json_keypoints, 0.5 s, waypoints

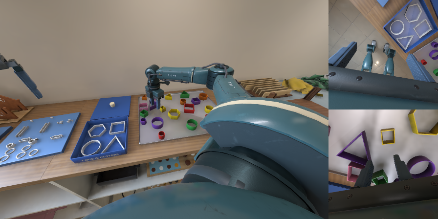R 502 -407 62, 0 -1 -100, -100 4 0, 45. L 512 57 323, 0 0 -100, 0 -100 0, 110. Base. Head -46 40. Camera 89 -61 479, 53 -55 -64, -72 -70 0
{"right": {"points": [502.0, -406.2, 182.3, 534.8, -408.2, 62.4, 469.6, -405.6, 62.3]}, "left": {"points": [511.6, 56.8, 442.7, 511.5, -8.2, 322.6, 511.6, 121.8, 322.7]}, "base": [0.0, 0.0, 0.000], "head": [-0.799, 0.700]}

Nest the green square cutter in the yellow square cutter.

{"right": {"points": [534.6, -339.8, 175.1, 567.3, -334.2, 55.2, 503.2, -345.8, 54.9]}, "left": {"points": [511.4, 56.8, 442.7, 511.4, -8.2, 322.7, 511.4, 121.8, 322.7]}, "base": [0.1, 0.2, 0.000]}
